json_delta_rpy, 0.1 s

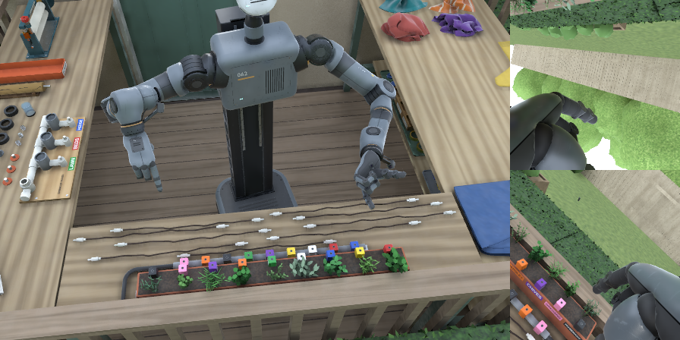R 434 -423 393, 0 0 -100, 100 0 0, 71, tips 17 -13 122, 29 105 124, 6 44 75, -13 40 67. L 699 182 421, 86 8 50, -30 88 36, 71, tips 17 13 122, 29 -105 124, 6 -44 75, -13 -40 67. Base. Camera 1265 -319 1412, -59 14 -80, 27 96 -3

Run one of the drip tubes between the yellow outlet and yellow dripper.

{"left": {"position": {"x": -3.8, "y": 43.3, "z": -31.1}, "rotation": {"roll": -9.5, "pitch": 6.0, "yaw": 5.3}, "grip": 0.73}}
